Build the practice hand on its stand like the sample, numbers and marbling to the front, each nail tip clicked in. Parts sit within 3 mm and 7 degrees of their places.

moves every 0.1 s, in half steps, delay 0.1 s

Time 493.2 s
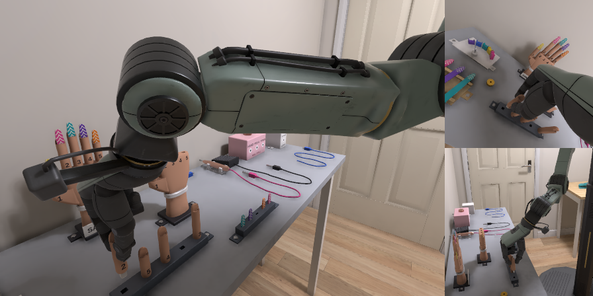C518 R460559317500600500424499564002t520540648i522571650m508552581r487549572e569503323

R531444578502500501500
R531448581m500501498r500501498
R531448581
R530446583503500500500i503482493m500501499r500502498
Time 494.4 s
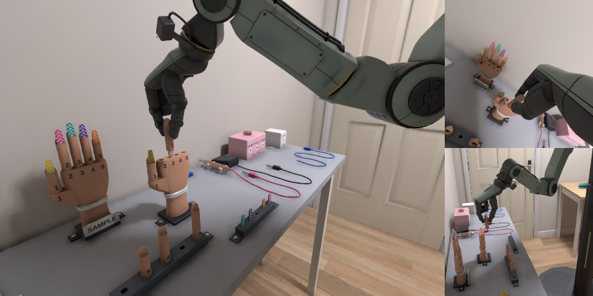C518 R469529364497600502423496564003t520540648i521571650m508554576r487552567e575509344

R482516507
R496512502
hold
R501500498
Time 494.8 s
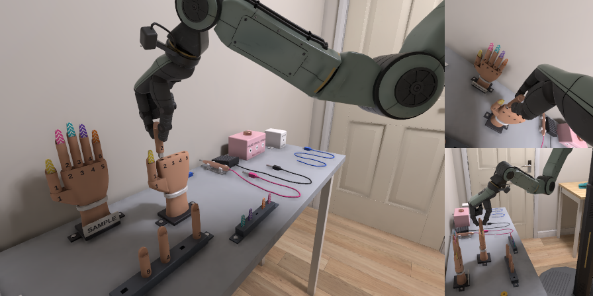C518 R464531367497600502423496564003t520540648i521571650m508554576r487552567e572507345

hold
hold
hold
R502502501
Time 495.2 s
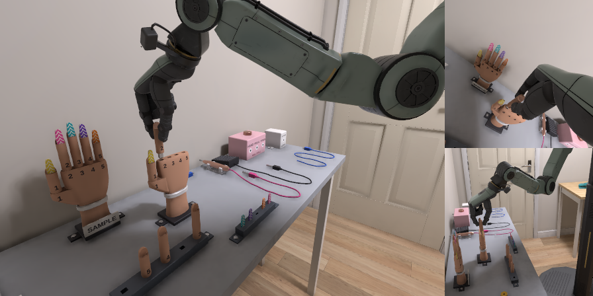C518 R464531366497600502423496564003t520540648i521571650m508554576r487552567e572507345

R502506501502500501500
R502510501
R500512500
R500512500
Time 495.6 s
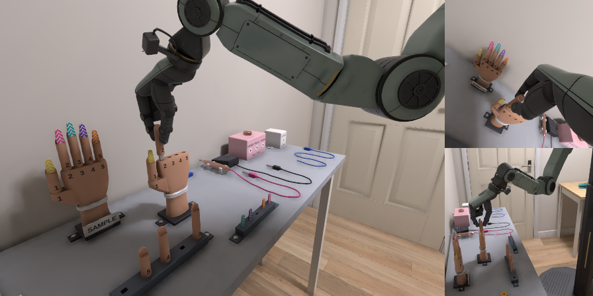C518 R464533367496600503423495564003t520540648i521571650m508554576r487552567e573508345

R500512500
R500510500t500517495
R500510500
hold
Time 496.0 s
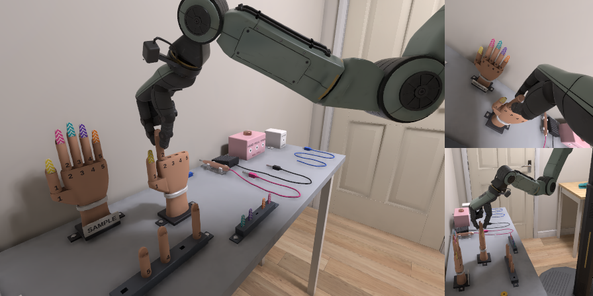C518 R464535367496600503423495564003t520540648i521571650m508554576r487552567e573508345

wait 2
R500502500t501511497i502490497
Rt500502500i500498500
Rt500499500i500501500
hold
Rt500499499i500500499
Rt500499500i500501500
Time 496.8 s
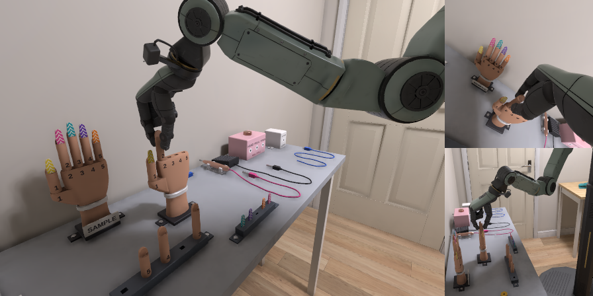C518 R464536367496600503423495564006t519538649i521572650m508554576r487552567e574508345

Rt500496500i499504500
hold
Rt500498500m500500502r500499503
Ri500502500m500497505r500498506
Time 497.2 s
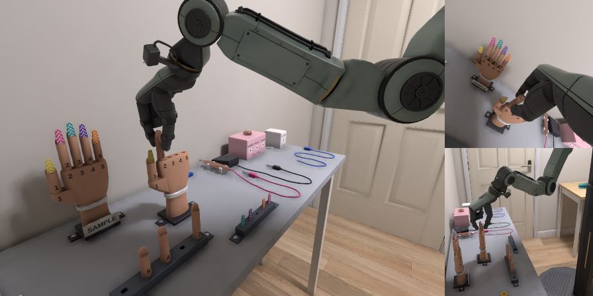C518 R464536367496600503423495564011t519535648i521576650m508554576r487552567e574509345

R500492500t501498500i500503500m500499508r500499506
R500476500m500500505r500499507
R504458501t500503500i500497500m499501509r500498507
R517448500t500505500
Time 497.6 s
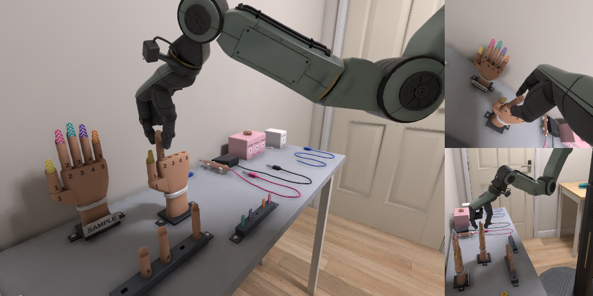C518 R464534367496600503423495564013t520533648i521579650m509552583r487550574e573508345

R536452502i500495500
R566472505500500500500t500501500i500498500m500500501
R591496509t500505499i501494499m500500498r500500499
R601516509t500501500i500499500m500501500r500500501
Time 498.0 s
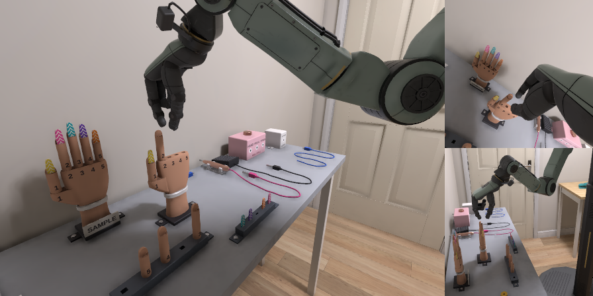C518 R470525367496600503423495564007t520538648i521574650m508552590r487548579e576510345

R600532510500502500500t500502499i500497499m500501500r500501500
R592548511503508500500t500499501i500502501m500500501r500500501
R584560511503512500500
R577570510503512502500
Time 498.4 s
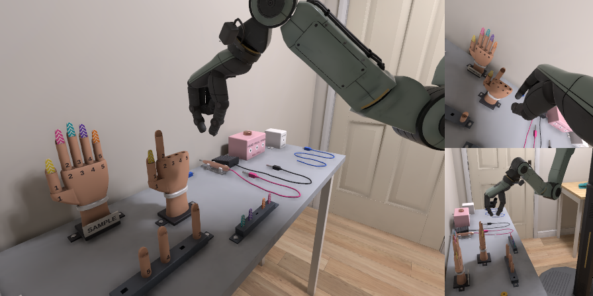C518 R494530370494600504425493566003t520540648i521572650m508553589r487549580e595522345

R575574514503510502500
R575574514504510501500
R573574512504512501500
R572574511503512502500
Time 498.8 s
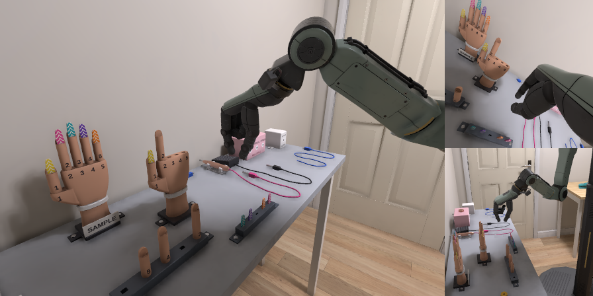C518 R510546373493599507431490572005t520539649i521573651m508553590r487548580e616529343

R569574512503510502500
R563572510503510502500
R551570508502508501500
R529564504502504501500
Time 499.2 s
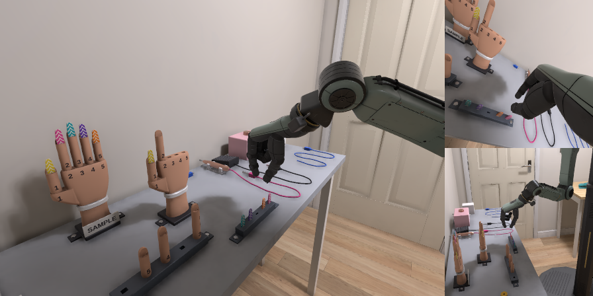C518 R525562375491599510438487577005t520539649i521573651m508553590r487548580e635531341

R510554503t500504500i500496500
R502540501t500506500i501493500
R500526500t500506500i501493500
Rt500505500i501493500
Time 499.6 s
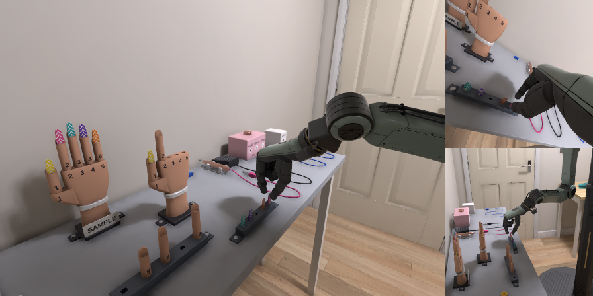C518 R529574376491599511439486578000t520542649i522570651m508553590r487548580e641531341

Rt499505500i500494500
Rt499505499
R500500500t501505498i501494498m500500499r500500499
R500496500t502510496i502491497m500500496r500500497
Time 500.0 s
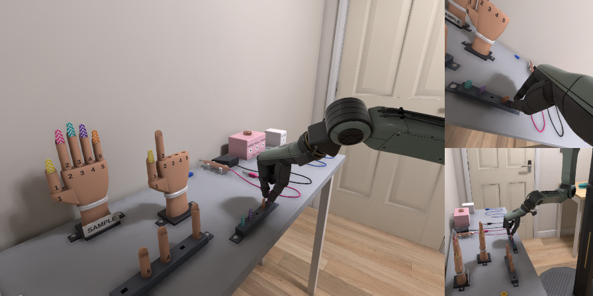C518 R529575376491599511439486578000t519546650i522564651m508553590r487548580e642531341

R500482500t502515494i502488495r500500496
R498464499t501517494i501490496m500500496r500500496
R496446499t501515495i501492497m500500496r500500496
R484434495m500500496r500500497
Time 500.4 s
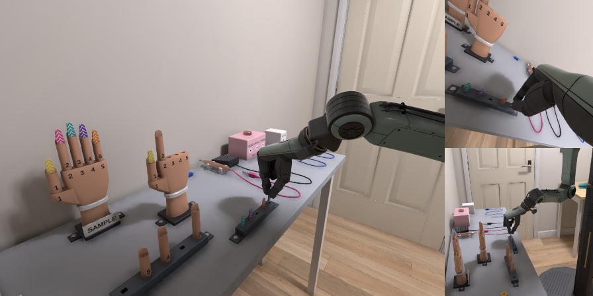C518 R529571376491599511439486578000t519544649i523560650m508553585r487548576e641531341

R460428487t502516495m500500496r500500497
R438426483m500500496r500501497
R426430479
R424434478m500500497r500501497
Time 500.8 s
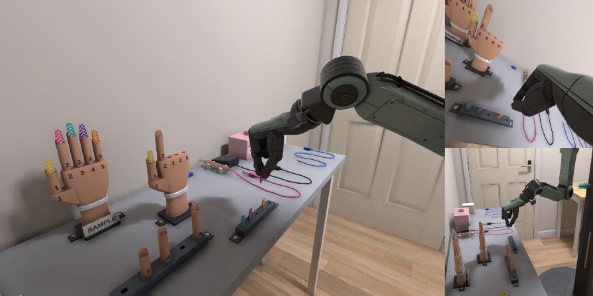C518 R521556374491599511439486578000t519544649i523560650m508553580r487549572e630531341

R425434476
R427434478m500501498r500501498
R425434476
R424434478r500502499
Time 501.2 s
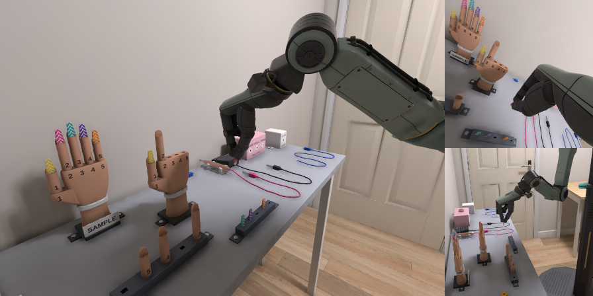C518 R506543369491599511439486578000t519544649i523560650m508553577r487550569e609527341

R424434478
R426436479
R426438482
R427444488
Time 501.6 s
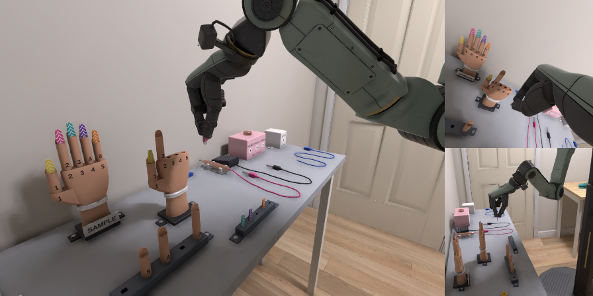C518 R488527363492599511439486578000t519544649i523560650m508554576r487552568e588518339

R432458497
R438474509
R443490520
R453504522t503516495i501493497
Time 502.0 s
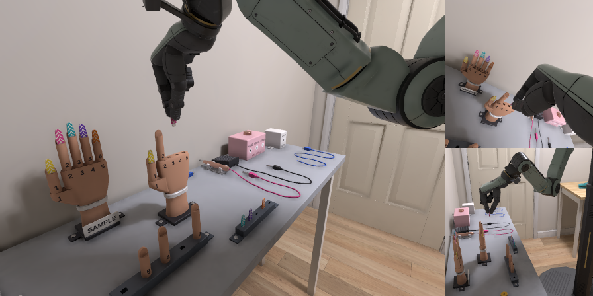C518 R472518362492599511439486578000t519544649i523560650m508554576r487552568e573508338

R474514515
R490516507
R498510503
hold
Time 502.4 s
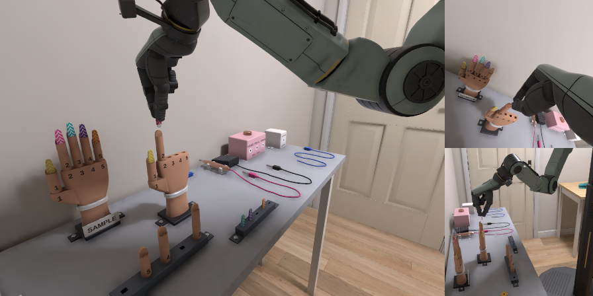C518 R465519365492599511439486578000t520544649i523560650m508554576r487552568e569505340

hold
R502504501
R500508500
R499510502502500501500
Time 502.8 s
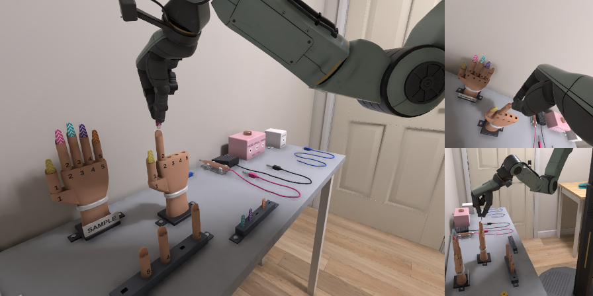C518 R465520366491599511439486578000t520544649i523560650m508554576r487552568e570505340

R499510502
R499510502502500501500
R498510503
R498510503
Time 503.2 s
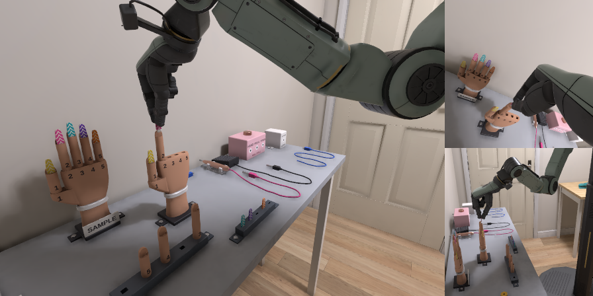C518 R465522366490599512439485578000t520544649i523560650m508554576r487552568e570506340

R498510503t503517494i501494497
R499510502
R501510498
R501512498
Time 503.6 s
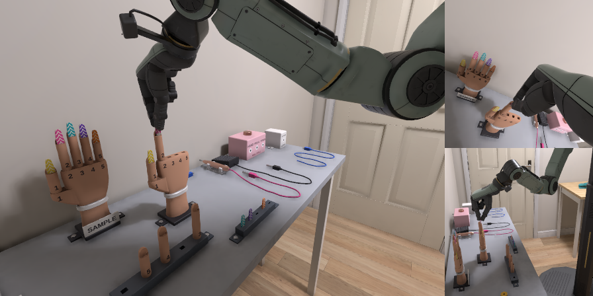C518 R464524367490599512439485578000t520545649i523560650m508554576r487552568e571506340

hold
hold
hold
R502510501t505526490i503486494
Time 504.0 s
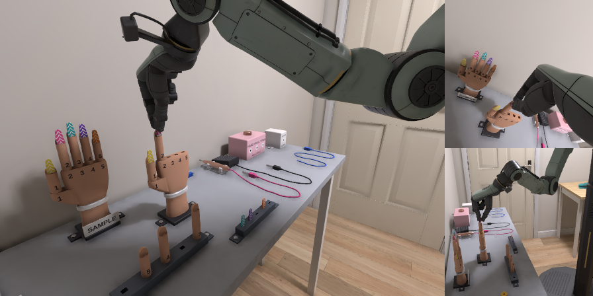C518 R464525366490599512439484578000t520545649i523560650m508554576r487552568e571507340

R502514501t505530487i503481491
R500516500t505530487i503481491
R500516500500502500500i502479490
R500518500t504525489i501476488
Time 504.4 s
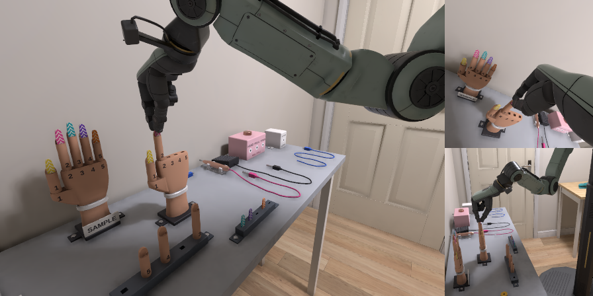C518 R464526366490599512439484578000t521549648i526563651m508554576r487552568e571507340

R503520500
R503522502
hold
hold
